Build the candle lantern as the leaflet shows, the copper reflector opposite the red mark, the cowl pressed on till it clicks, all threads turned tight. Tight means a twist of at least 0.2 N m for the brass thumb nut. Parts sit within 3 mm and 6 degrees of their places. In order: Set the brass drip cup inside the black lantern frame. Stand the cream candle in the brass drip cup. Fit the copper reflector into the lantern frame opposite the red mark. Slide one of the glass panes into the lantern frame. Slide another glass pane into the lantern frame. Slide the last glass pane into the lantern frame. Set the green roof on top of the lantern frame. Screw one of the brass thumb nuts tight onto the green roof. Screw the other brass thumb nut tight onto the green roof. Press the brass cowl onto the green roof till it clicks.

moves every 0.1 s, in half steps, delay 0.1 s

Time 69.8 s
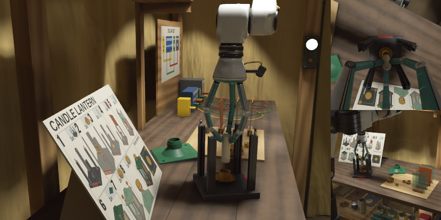C513 R541569461498600497461496408016t500488699i513508699m487509699e591458532

hold
hold
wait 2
R502498496
R500500496
R500502496
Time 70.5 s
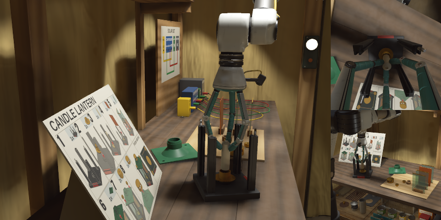C513 R541573461497600497461496408016t500488699i513508699m487509699e591460532

R501506498
R501508498i478490491m523491491
R503510499
R501510498
R504510497
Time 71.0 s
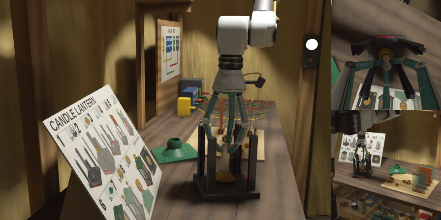C513 R541574461497600497461496408016t500489699i513509699m487509699e591461531

R502510496
R504510497
R501510498
R501510498
R501508498t500506498i488495496m511495496
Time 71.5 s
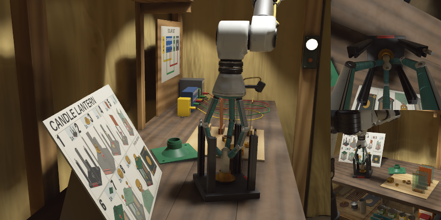C513 R541577461497600497461496408016t500489699i513509699m487509699e591463531

Rt500499500i500500501m500500501
Ri501500500m499500500
Rt500498500i501500500m499501500
Rt500498500i501501499m499501499
Rt500498500i502501500m498501500
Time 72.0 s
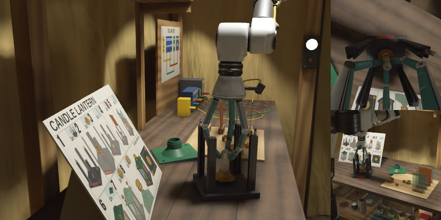C513 R541578461497600497461496408021t500486699i516510700m485510699e591464531

Rt500493500i504502500m495502500
Rm496501500
Rt500495500i502501500m498500500
hold
hold
hold
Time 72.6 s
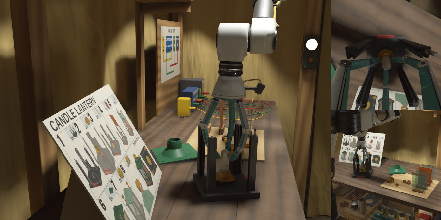C513 R541578461497600497461496408032t500478699i519512700m481511699e591464531

R501486498t500499501
R501470498
R501440498e502460510
R504414497
R503394499
R504390502501502498500t500504500i498498500m502499501
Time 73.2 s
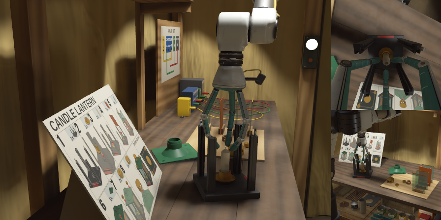C513 R541570461497600497461496408033t500477700i519512700m481511699e591458532

R504412515501506498500t500506500i496497500m503498501
R506442529501510498500i496497500m504498500e515462529
R511472556501520498500t500504499i496498499m504498499e523476549
R514490582501528498500t500509497i490494496m511494496e529484560
R517498603499534497500t500500499i499500500m501499500e537494575
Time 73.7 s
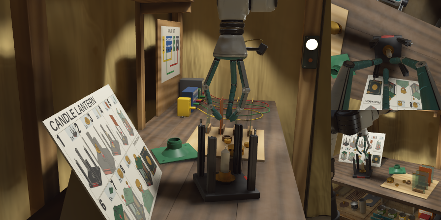C513 R542553466497600497456496410022t500484700i515509699m485509699e594448539

R518500615499538497500t500497501e544496581
R518500615499538497500e548498581
R517500612502538496500e549500574
R519502613502540496500e552498571
R521504619502542496500e557500571
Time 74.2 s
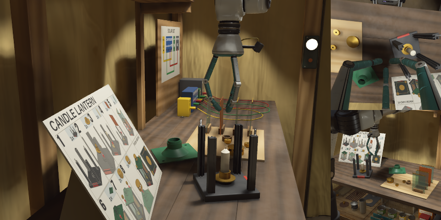C513 R545553491498600497433497426020t500483700i514508699m486508699e604446556

R520504625501542498500e561500571
R521504628501542498500e563502568
R521506628502542496500e565506564
R521506628502544496500e560504555
R519506627502544496500
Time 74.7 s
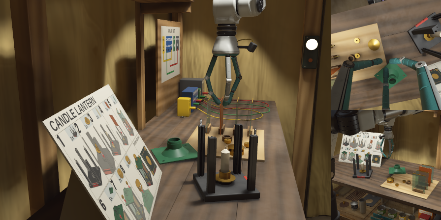C513 R549555518499600497413498450020t500483700i514508699m486508699e617446571

R519504627501544498500
R519504627503542499500
R521504628504542497500e553506537
R521504628504542497500
R519504627502544496500
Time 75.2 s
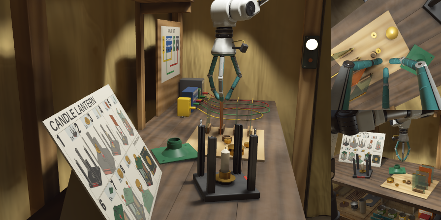C513 R553557547501600498402500481020t500483700i514508699m486508699e630448582

R521504628502544496500
R522504626504542497500e536512522
R519504618503540499500e530506516
R518502606503536499500
R514502582503528499500
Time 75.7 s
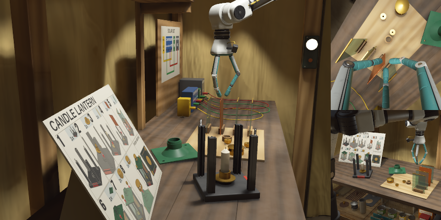C513 R557558575503600498401503513020t500483700i514508699m486508699e640449588

R509500555503518499500
R505498527502510501500
hold
hold
hold
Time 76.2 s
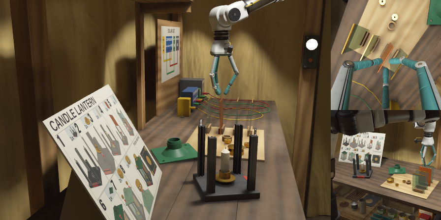C513 R558559588503600499404503527020t500483700i514508699m486508699e642450589

hold
R502506496
R502514496
R502530496501500498500
R502540496t500503500i498499500m502499500
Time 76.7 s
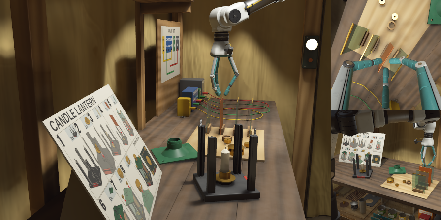C513 R558560588502600499404503527020t500483700i514508699m486508699e642451589

R503540495t500505500i496497500m504498500
R503530495t500505500
R504516497t500505500i496498500m504498500
Rt500505500i496498500m504498500
Rt500505500i496498500m504498500
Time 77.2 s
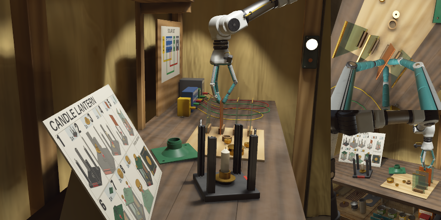C513 R559568587503600499404503527008t500490700i509505699m491506699e640454588

Rt500500499i496497500m504497500
Rt500499500i501500500m504497500
Ri501500500m505496500
Rt500508498i492495497m507495497
Rt500519492i477487489m520488489
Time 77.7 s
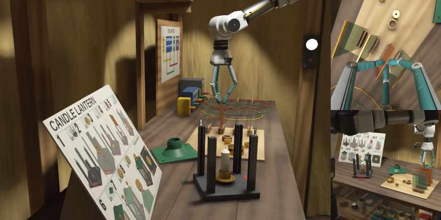C513 R559568587503600499404503527004t500490700i508505700m496503700e640454588

Rt500529486i466480480m532481479
Rt500529486i465479479m534479478
Ri465479479
hold
Rt500528487
R502494496
R503492495
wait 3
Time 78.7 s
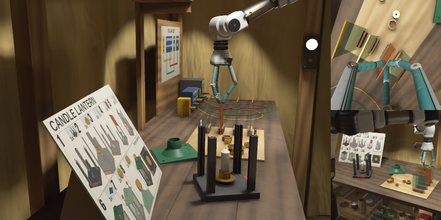C513 R559568587503600499404503527000t500494698i504503698m497503699e640454588

hold
R501482498
R502468496e500488500
R501448494e508478502
R500430487e508470502
R497424470500496500500
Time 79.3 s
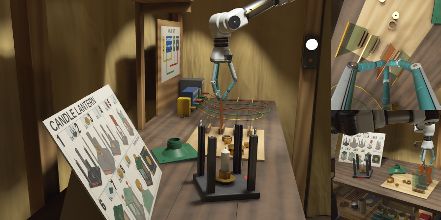C513 R559564587503600499404503527000t500494698i504503698m497503699e641452589

R491428449
R483440419500492500500
R475448395500490500500
R471452380500490500500e458478476
R471454375500490500500e454474471
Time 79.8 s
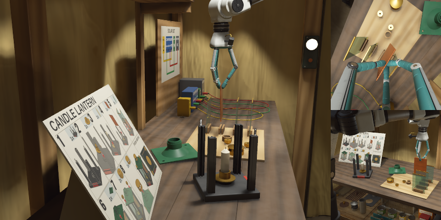C513 R556551575503600499403503523000t500494698i504503698m497503699e640446588

R471454375500490500500e451474468
R473454376500488500500e450476465
R473456376500488500500e447480462
R473456376499490502500e448480460
R471454375499490502500e446478454
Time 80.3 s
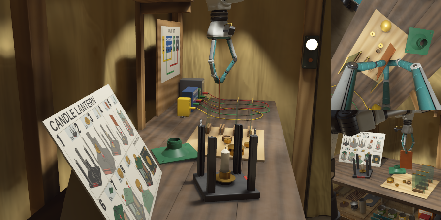C513 R549542549503600500401503515000t500494698i504503698m497503699e629440580

R473456376499490502500e444476449
R473456376499488502500e441476443
R473456376499488502500
R472456378499488502500
R472456378500490500500
